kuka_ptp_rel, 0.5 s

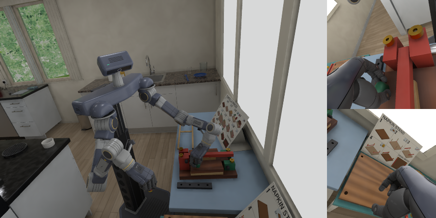R joints 73 45 -41 115 54 -105 -7, 414 -359 242, 0 0 -100, 99 17 0, 18, tips 15 24 125, 16 69 125, 7 44 74, -10 40 66, -22 39 59. L joints 2 57 -41 47 70 -100 -94, 507 7 92, 0 0 -100, 59 80 1, 19, tips 19 -33 124, 24 -64 125, 6 -70 125, -10 -40 63, -21 -39 57. Torso joints 659. Base. Camera 820 -789 887, -48 76 -43, 87 47 -13

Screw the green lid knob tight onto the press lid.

R: PTP_REL {A1 0.10, A2 -0.05, A3 0.04, A4 0.14, A5 0.06, A6 -0.07, A7 -0.01}
R: GRIP(17.7)
L: PTP_REL {A1 -0.89, A2 1.01, A3 -0.32, A4 -1.88, A5 0.25, A6 -0.84, A7 -2.58}
L: GRIP(23.0)
L: SET_thumb({thumb_x 0.3, thumb_y 1.9, thumb_z -0.2})
L: SET_index({index_x 0.0, index_y -1.0, index_z -0.7})
L: SET_middle({middle_x 0.0, middle_y 2.5, middle_z 0.1})
